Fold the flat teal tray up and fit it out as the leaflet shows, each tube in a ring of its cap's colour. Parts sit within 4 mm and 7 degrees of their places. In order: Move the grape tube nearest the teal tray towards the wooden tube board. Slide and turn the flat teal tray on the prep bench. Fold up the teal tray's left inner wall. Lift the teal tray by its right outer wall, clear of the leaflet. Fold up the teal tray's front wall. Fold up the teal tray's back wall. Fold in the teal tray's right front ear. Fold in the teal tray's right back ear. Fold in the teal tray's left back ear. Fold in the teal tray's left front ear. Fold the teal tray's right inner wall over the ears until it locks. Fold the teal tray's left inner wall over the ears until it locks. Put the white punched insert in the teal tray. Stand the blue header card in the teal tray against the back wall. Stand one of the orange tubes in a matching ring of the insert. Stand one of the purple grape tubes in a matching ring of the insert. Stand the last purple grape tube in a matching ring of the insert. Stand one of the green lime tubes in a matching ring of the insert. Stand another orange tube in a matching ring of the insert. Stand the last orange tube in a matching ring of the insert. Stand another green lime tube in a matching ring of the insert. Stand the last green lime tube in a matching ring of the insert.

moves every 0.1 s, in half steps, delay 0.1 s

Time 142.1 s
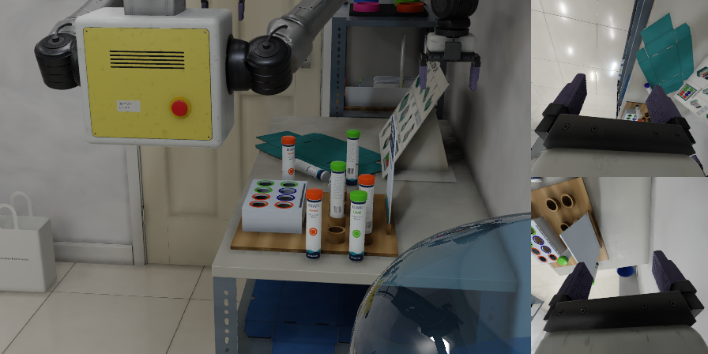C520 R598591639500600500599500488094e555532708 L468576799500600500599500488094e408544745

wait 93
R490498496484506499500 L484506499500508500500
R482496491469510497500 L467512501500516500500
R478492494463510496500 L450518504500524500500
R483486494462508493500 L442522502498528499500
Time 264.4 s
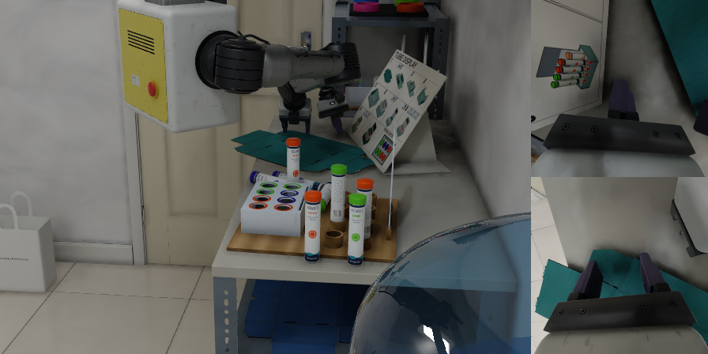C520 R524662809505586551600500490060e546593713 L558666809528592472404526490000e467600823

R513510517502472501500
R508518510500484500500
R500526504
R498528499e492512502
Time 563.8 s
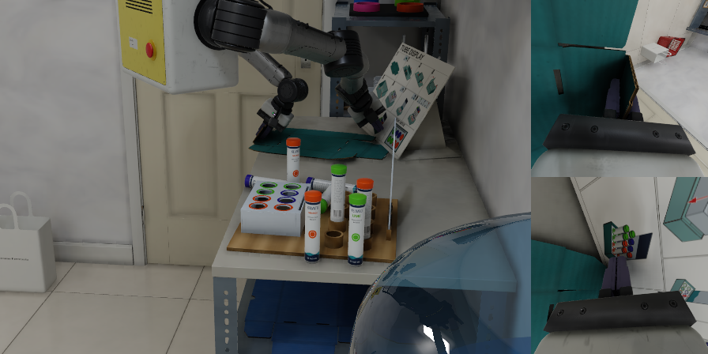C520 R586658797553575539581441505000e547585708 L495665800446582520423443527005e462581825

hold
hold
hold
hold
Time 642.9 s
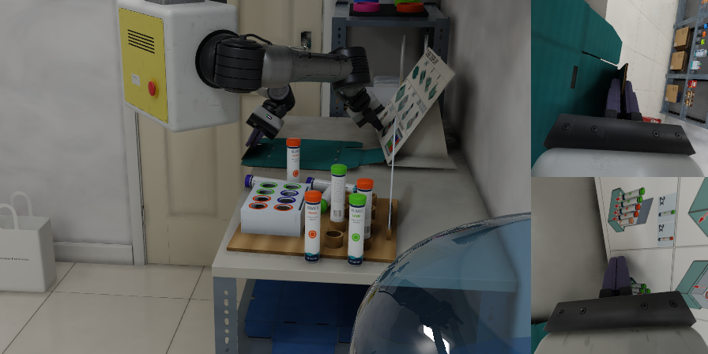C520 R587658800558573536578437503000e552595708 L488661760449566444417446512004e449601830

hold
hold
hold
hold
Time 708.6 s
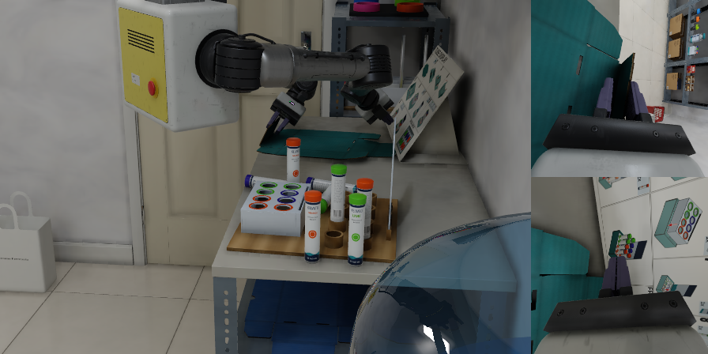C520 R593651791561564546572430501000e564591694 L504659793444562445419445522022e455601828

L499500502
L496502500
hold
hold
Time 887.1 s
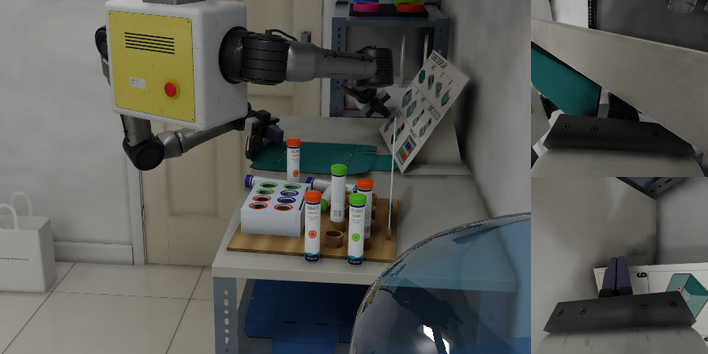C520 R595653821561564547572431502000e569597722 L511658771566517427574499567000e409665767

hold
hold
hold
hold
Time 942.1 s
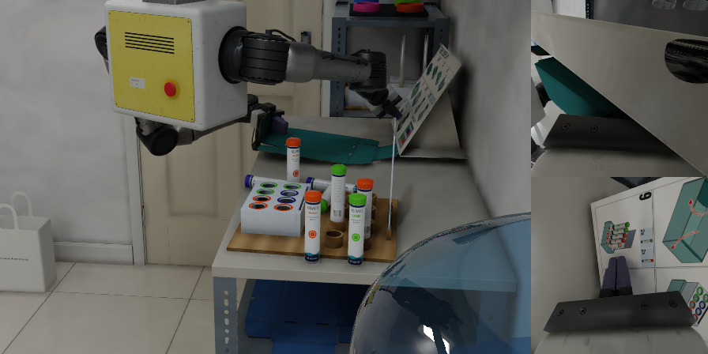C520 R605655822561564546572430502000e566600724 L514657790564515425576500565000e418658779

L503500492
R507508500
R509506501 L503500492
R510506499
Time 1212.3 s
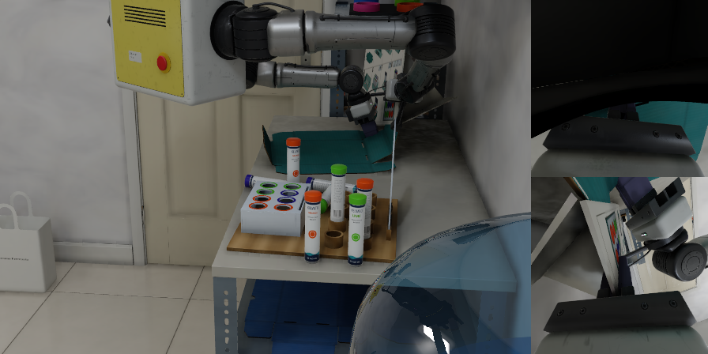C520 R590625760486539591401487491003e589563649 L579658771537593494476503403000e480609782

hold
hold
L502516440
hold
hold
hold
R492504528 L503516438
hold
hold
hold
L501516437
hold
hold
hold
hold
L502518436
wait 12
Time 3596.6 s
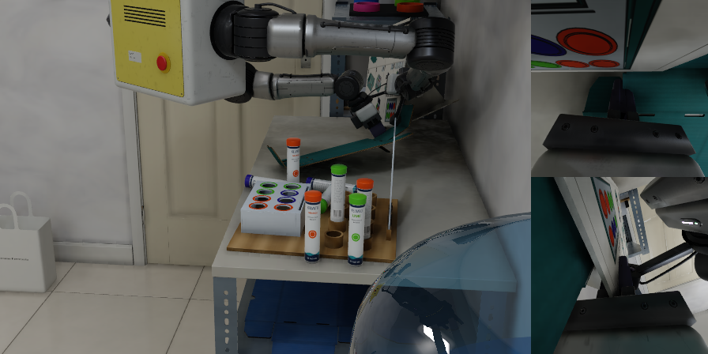C520 R592620765491530595401486495004e589569648 L583654749555583487495488401000e478617775

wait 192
L503504453
hold
L502504452
hold
hold
hold
hold
hold
hold
hold
hold
hold
hold
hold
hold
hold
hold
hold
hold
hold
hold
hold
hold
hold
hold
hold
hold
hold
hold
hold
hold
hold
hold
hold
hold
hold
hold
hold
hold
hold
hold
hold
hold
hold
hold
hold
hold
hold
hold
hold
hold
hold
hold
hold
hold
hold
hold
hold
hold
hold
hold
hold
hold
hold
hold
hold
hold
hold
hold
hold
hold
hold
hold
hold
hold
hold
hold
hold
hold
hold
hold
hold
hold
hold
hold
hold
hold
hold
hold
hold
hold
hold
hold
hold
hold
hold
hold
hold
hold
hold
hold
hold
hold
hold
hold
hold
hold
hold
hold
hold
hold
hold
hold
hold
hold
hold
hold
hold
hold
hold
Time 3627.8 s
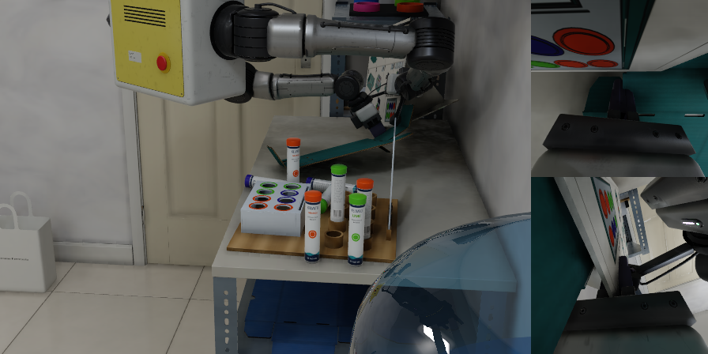C520 R592620765491530595401486495004e589569648 L583653749555583487495488401000e478617775

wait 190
L503504453
hold
R494508532
L502504452
hold
hold
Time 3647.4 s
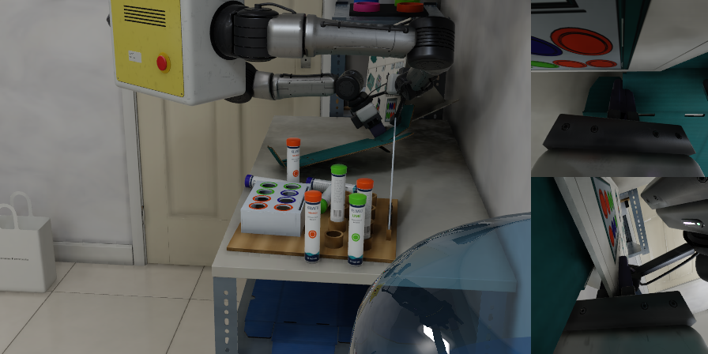C520 R592620765491530595401486495004e589569648 L583653749555583488495488401000e478617775

hold
hold
hold
hold
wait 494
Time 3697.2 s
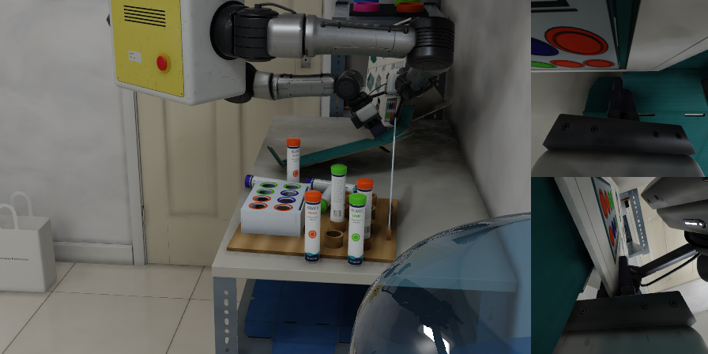C520 R592620765491530595401486495004e589569648 L583653749555583488495488401000e478617775

hold
hold
hold
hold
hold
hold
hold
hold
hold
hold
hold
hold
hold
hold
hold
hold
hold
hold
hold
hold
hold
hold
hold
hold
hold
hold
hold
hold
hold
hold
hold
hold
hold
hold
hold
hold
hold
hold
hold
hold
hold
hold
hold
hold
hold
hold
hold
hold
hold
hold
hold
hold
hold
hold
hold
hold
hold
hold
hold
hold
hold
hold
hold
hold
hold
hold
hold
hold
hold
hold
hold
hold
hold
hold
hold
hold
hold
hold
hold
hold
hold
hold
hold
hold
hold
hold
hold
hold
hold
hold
R494508529
hold
hold
hold
hold
hold
hold
hold
hold
hold
hold
hold
hold
hold
hold
hold
L502504452
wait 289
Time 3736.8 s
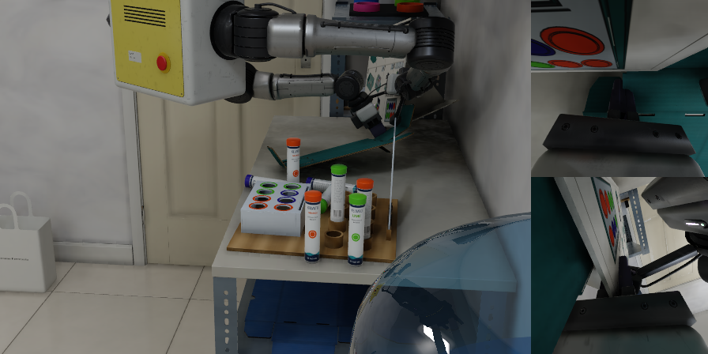C520 R592620765491530595401486495004e589569648 L583653748555583488495488401000e479617775

hold
hold
hold
hold
hold
hold
hold
hold
hold
hold
hold
hold
hold
hold
hold
hold
hold
hold
R493508531 L503504453
hold
hold
L502504452
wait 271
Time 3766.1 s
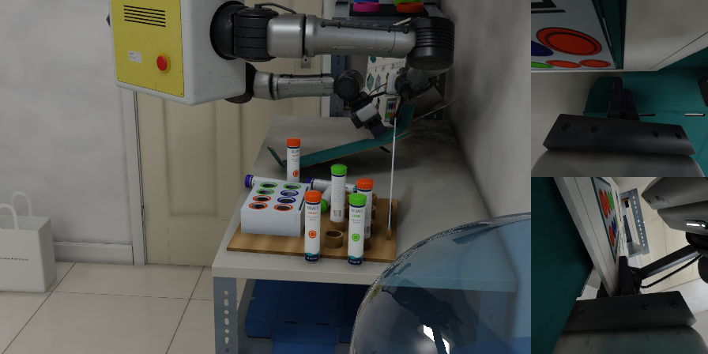C520 R592620765491530595401486495004e589569648 L583653748555583487495488401000e479617775

hold
hold
hold
hold
hold
hold
hold
hold
hold
hold
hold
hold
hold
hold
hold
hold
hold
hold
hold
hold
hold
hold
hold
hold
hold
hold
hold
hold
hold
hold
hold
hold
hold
R494508532
L503504453
hold
L502504452
hold
L502504452
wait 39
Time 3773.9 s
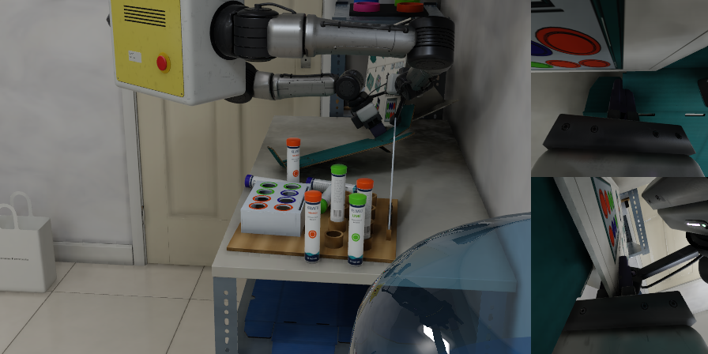C520 R592620765491530595401486495004e589569648 L583653748555583488495488401000e479617775

hold
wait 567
L503504453
hold
hold
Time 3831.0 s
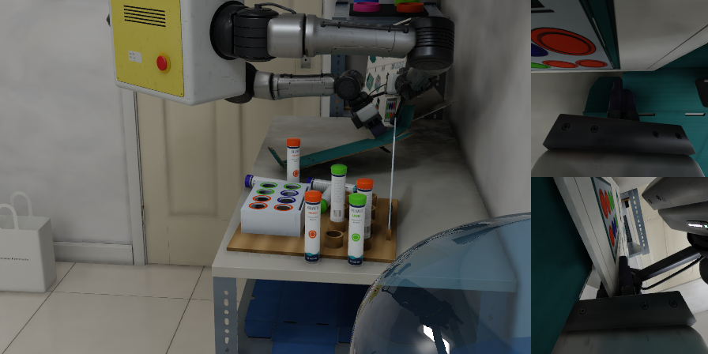C520 R592620765491530595401486495004e589569648 L583653748555583488495488401000e479617774

L502504452
hold
hold
hold
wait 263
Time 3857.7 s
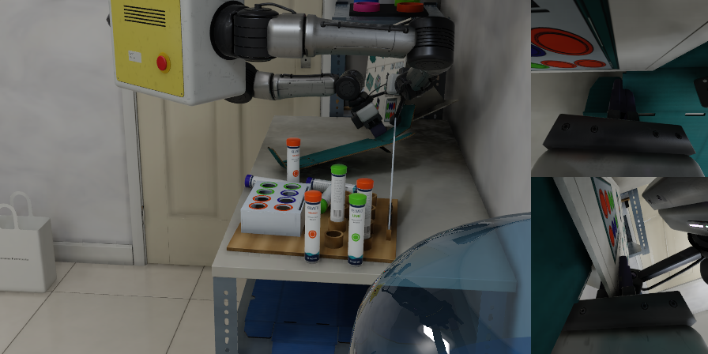C520 R592620765491530595401486495004e589569648 L583653748555583488495488401000e479617774

hold
hold
hold
hold
hold
hold
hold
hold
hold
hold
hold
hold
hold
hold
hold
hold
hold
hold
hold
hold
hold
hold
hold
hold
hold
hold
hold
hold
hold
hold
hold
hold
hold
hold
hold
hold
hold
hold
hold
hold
L502504452
hold
hold
R494508532
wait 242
R493508531
hold
hold
hold
hold
hold
hold
hold
hold
hold
hold
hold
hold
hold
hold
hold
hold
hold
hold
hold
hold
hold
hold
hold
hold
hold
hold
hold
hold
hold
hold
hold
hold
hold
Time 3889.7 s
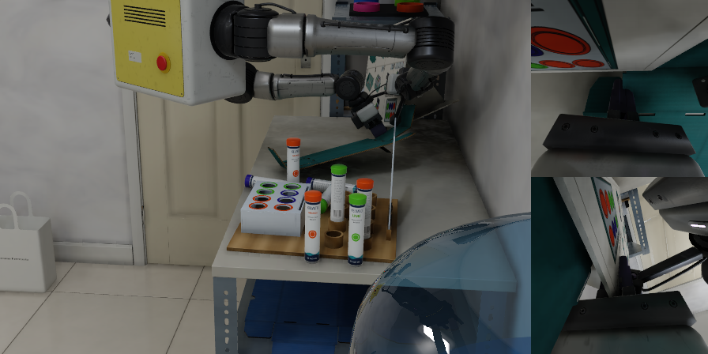C520 R592620765491530595401486495004e589569648 L583653747555583487495488401000e479617774

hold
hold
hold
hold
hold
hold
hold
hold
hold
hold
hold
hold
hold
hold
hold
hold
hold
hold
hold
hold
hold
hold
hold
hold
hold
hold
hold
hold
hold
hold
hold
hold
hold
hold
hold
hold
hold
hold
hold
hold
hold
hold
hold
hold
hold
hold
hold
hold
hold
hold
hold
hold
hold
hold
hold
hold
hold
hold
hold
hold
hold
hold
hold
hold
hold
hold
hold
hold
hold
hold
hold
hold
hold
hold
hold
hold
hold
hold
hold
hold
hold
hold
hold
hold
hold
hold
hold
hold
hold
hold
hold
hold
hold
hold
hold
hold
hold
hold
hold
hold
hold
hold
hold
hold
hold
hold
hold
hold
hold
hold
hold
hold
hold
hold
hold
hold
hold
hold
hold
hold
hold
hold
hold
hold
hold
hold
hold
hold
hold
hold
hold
L502504454
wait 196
L502504454
hold
hold
hold
hold
L502502452
hold
R493508531
R493508531
hold
hold
hold
hold
hold
hold
hold
hold
hold
hold
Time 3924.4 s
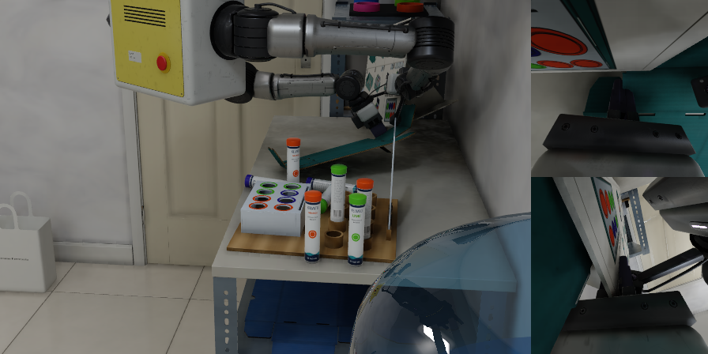C520 R592620765491530595401486495004e589569649 L583653747555583488495488401000e479617774

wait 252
L502504454
hold
hold
hold
hold
hold
hold
hold
hold
hold
hold
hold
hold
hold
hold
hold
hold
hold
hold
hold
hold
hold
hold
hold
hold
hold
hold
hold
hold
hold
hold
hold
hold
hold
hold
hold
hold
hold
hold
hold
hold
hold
L503504453
hold
hold
hold
hold
hold
hold
hold
hold
hold
hold
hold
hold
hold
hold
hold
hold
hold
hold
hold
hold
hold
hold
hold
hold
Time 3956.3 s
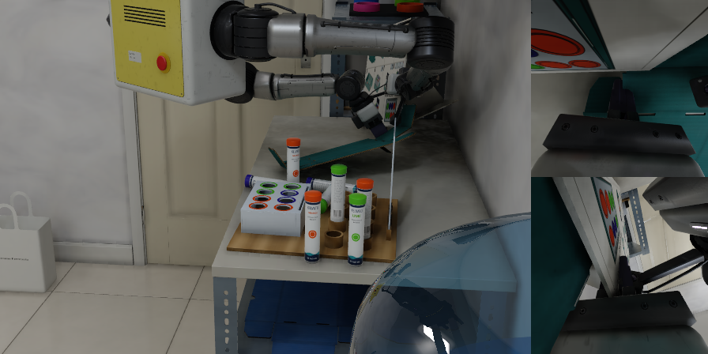C520 R592620765491530595401486495004e589569649 L584653747555583487495488401000e479617774

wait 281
L501504453
hold
L502504452
R493508531
hold
hold
hold
hold
hold
hold
hold
hold
hold
hold
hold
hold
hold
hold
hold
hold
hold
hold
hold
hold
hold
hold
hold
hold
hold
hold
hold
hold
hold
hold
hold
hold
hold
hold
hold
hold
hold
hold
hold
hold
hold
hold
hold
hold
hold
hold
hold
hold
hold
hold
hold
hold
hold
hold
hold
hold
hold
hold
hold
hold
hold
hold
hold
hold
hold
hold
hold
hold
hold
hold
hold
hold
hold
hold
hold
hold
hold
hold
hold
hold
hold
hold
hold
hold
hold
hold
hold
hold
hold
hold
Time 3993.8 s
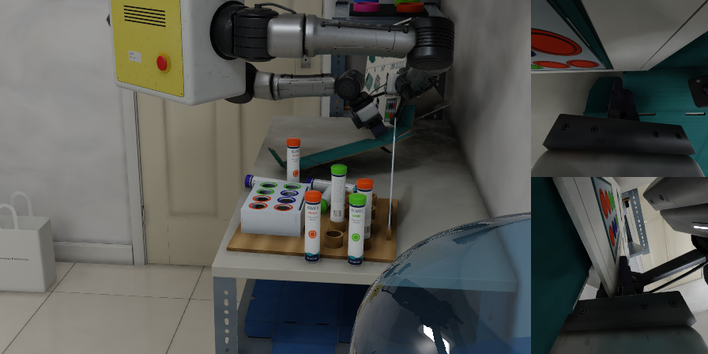C520 R592620765491530595401486495005e589569649 L584653747555583487495488401000e479617774

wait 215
L503502453
hold
hold
hold
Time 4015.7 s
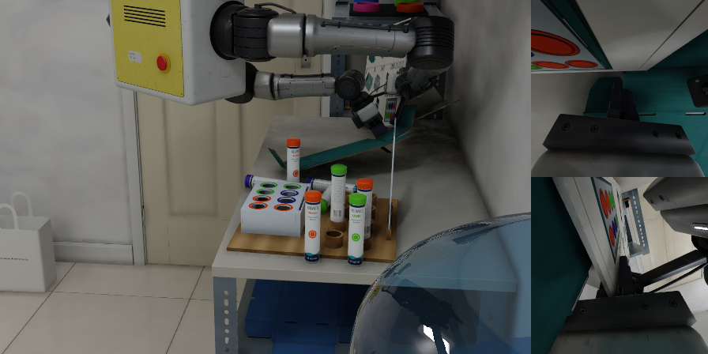C520 R592620765491530595401486495005e589569649 L584653747555583488495488401000e479617774

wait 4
R494508532
hold
hold
R492508532
L502504452
hold
hold
hold
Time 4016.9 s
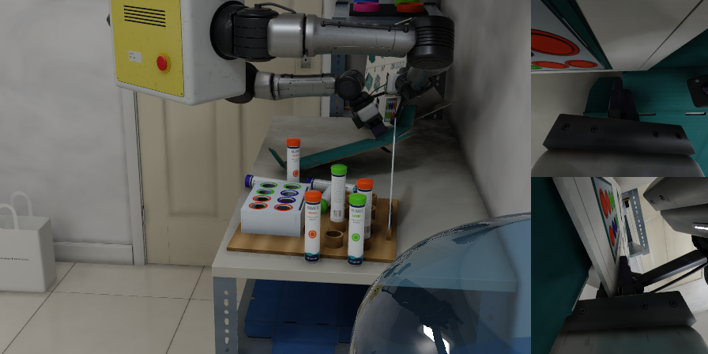C520 R592620765491530595401486495005e589569649 L584653747555583488495488401000e479617774

hold
hold
hold
hold
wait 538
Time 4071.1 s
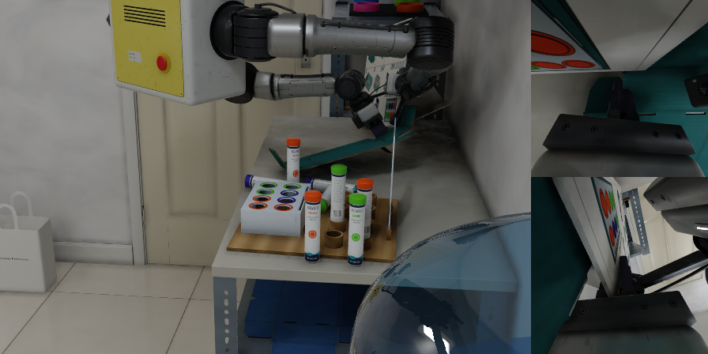C520 R592620766491530595401486495005e589569649 L584653746555583488495488401000e479617774

hold
hold
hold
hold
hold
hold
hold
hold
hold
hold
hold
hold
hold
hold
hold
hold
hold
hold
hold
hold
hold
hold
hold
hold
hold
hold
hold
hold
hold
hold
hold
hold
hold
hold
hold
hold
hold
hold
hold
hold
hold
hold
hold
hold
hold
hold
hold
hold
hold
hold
L502502452
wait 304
R494506529 L501504456
L502504459497510501500
R495504527 L503504462
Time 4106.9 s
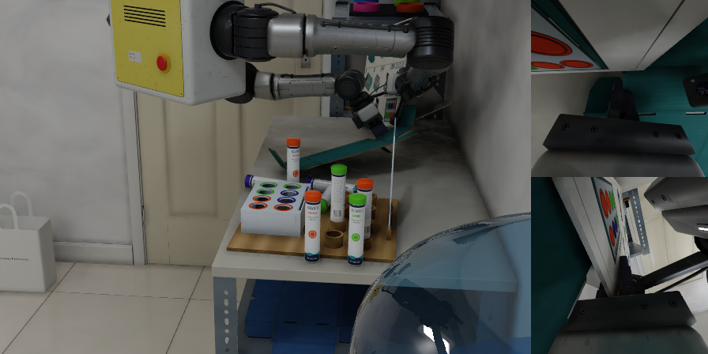C520 R592620766491530595401486495005e589569649 L584653746555583487495488401000e479617774

R498504527 L502504463
R499504525 L501504468498508503500
L502504471
R498502522 L501504475499506502500
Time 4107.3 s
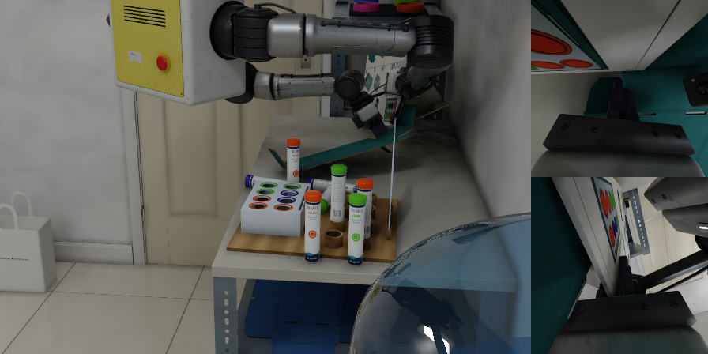C520 R592620766491531595401485495005e589568650 L584652746555583488495489401000e480617774

R500502519 L499504478
R503502518 L500504481499506502500
R504500517 L500504486499504502500
L500504488
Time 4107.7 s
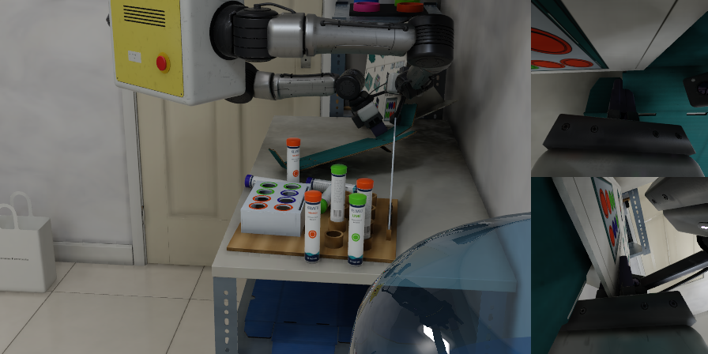C520 R593620766491531595401485495005e589567650 L584652746555582488495489401000e479617774

R503500514 L501506491
R504500512 L501506491499504502500
R505500510 L501506491
R506500509 L500506493
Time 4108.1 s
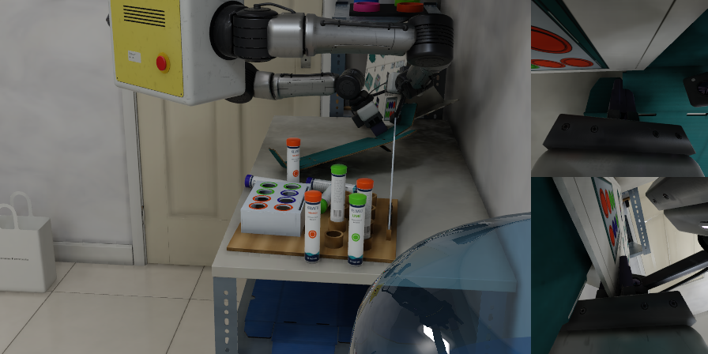C520 R593620766491531595401485495005e589568651 L584652747556582488495489401000e479617774

L500506493499502502500
L499506494
R506500506 L499506494498500503500
L499506494496502502500
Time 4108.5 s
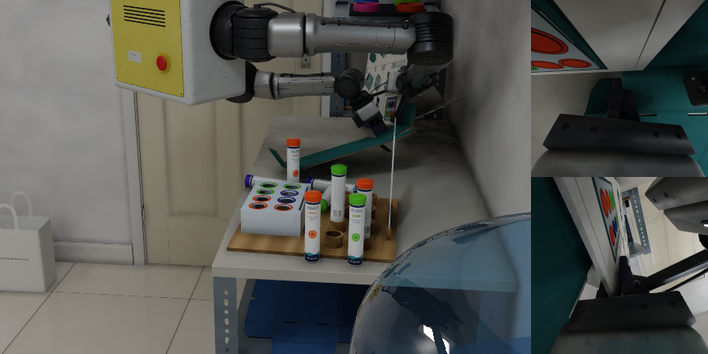C520 R593620767491531595401484495005e589567651 L584652747556582488494490401000e479617774

L499506494496502502500
hold
R507500504 L499508494498502503500
R509502505495508497500 L500508493496504502500
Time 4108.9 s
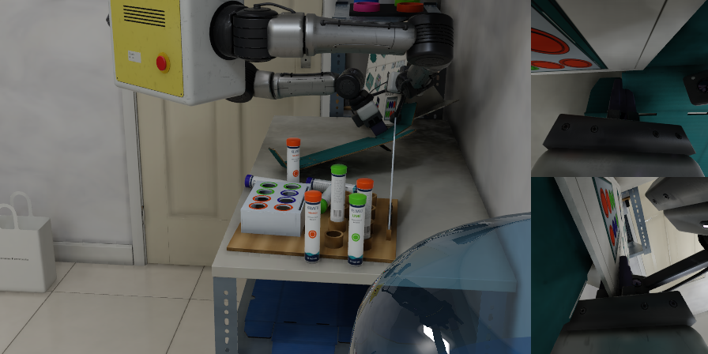C520 R593619767491531595401484496005e589567651 L584652747555582488493490401000e479616775

L499506494496502502500
R509500505 L499506494496500502500
L500506496496502502500
hold
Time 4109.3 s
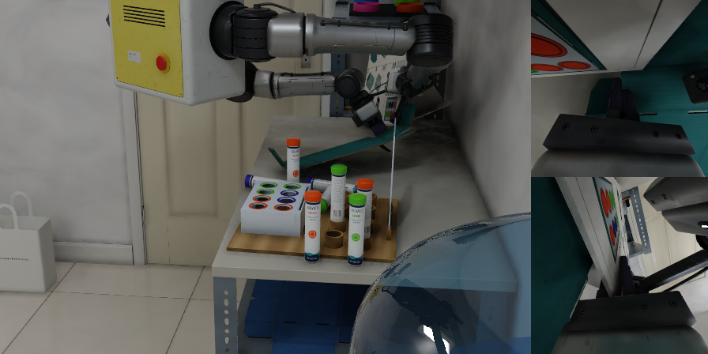C520 R593620767491530595401484496005e589568651 L584652747555582486490490401000e479616775

R510500504 L499506494498502503500
hold
R510500504493508496500 L499506494497504501500
L500506496497504501500
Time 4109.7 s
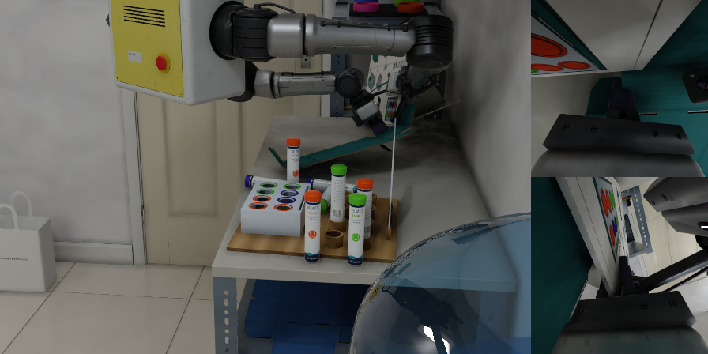C520 R594620767492530595401484497004e589569650 L584652748555583486489490401000e480616775

L499506494496502502500
R510500504 L498506496496502502500
hold
R511500502 L498508496498502503500
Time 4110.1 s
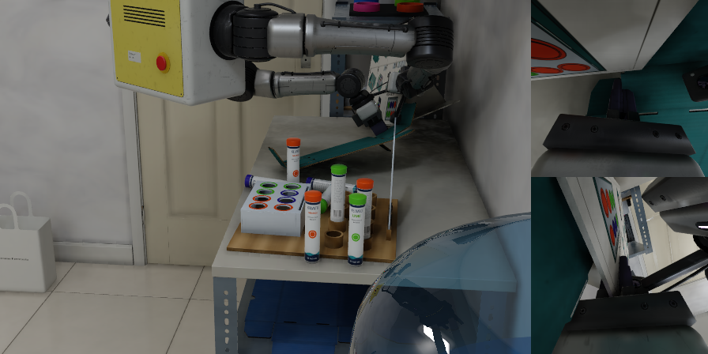C520 R594620767493530595401484498004e589569650 L584652748555582484486490402000e479616775

hold
R511500502493506496500 L498508496498502503500
hold
L498508496498502503500
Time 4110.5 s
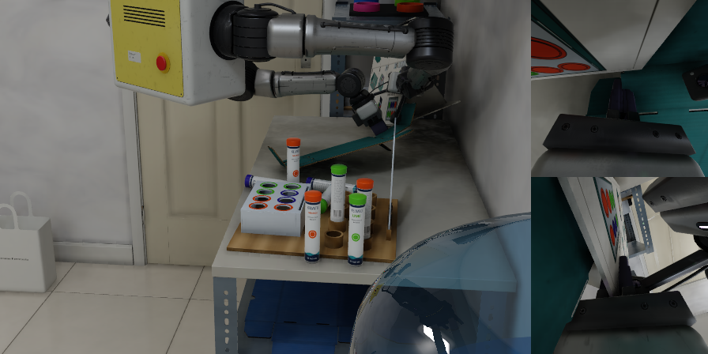C520 R594620767493530595401483498004e589570650 L584652748554582483485490402000e480616775

R508500503494506494500
L498508496497502501500
L498508496497502501500
R510500504
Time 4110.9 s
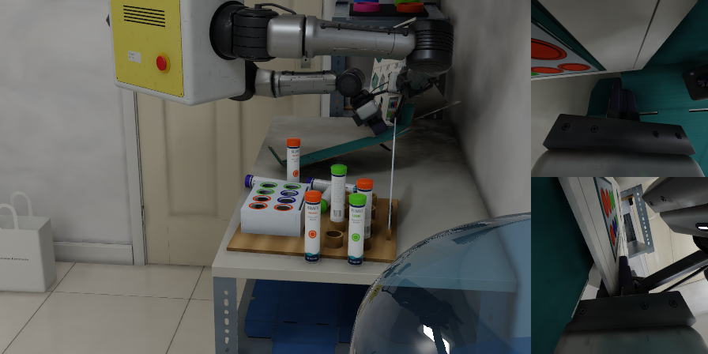C520 R594620767494530595401484499004e589571649 L584652748554582482484490402000e480616775

L498506496498502503500
L498506496
R508498503
R506500501493504496500
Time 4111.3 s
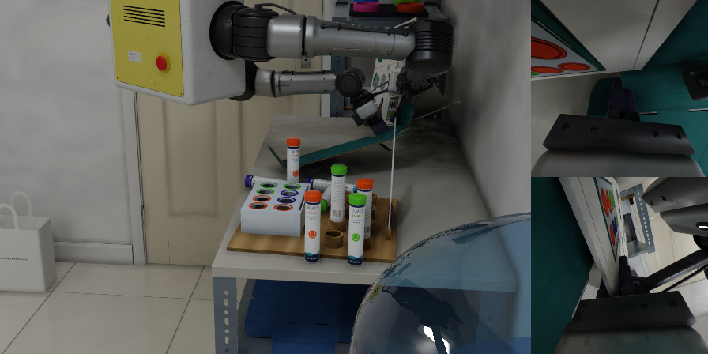C520 R594620767494530595401484499004e589571649 L584652748554582482483490402000e480615775

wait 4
R507500500
L498508492
R507498497
L499506490
R505500496 L499508490
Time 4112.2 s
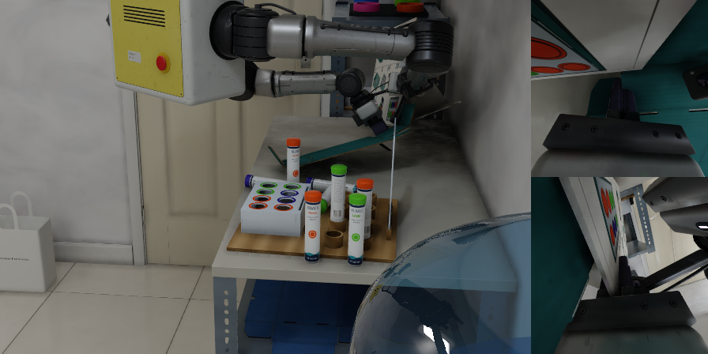C520 R594620766495530595401484499004e589571649 L584652747554582482483490402000e480615775

L497508489
R504500498
R504500498 L497506489
R504500498
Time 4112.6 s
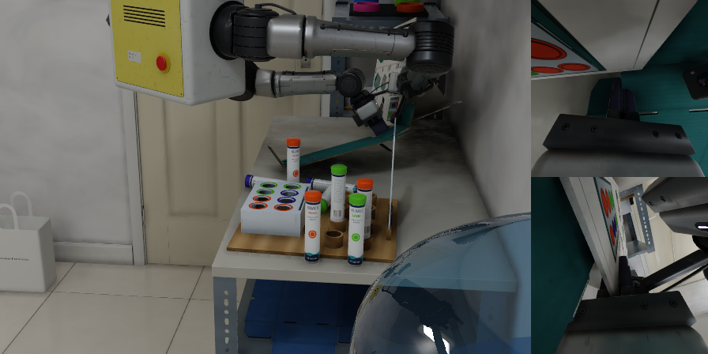C520 R594620765495530595401484499004e589571648 L584652747554582482482490402000e480616775

R504500498 L499508490
L499508490
R506500499
hold
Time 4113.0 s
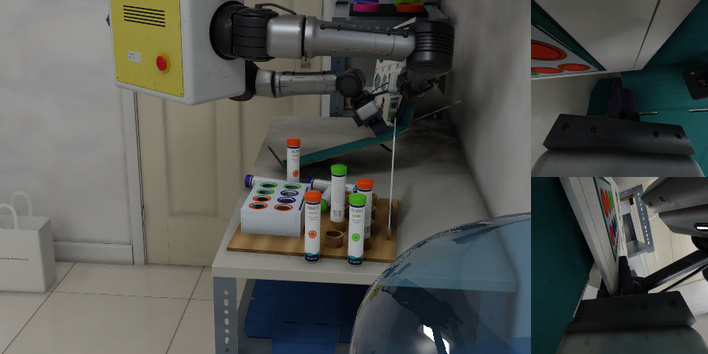C520 R594620765495530595401485499003e589571647 L584652746554582482482490402000e480616774

R504500500
hold
hold
hold
L498508492
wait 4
R505500503
L499508490
hold
L497506489
hold
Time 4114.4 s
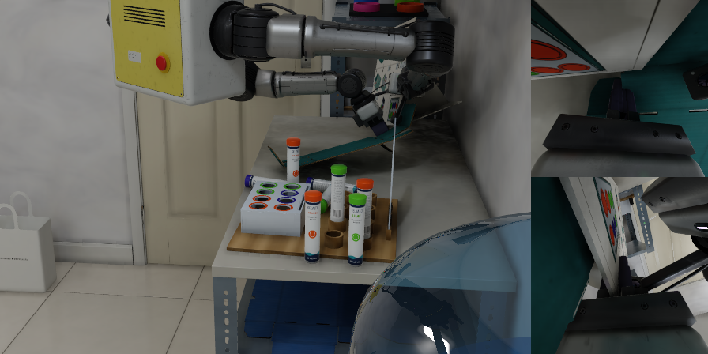C520 R594620765494530595401484499003e589571647 L584652746554582482482490402000e480616774

R504500505
L498508487
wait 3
L498508485
hold
R503500507 L498506485
hold
hold
L499508483
R505502508
L497506482
R504500509 L498506480
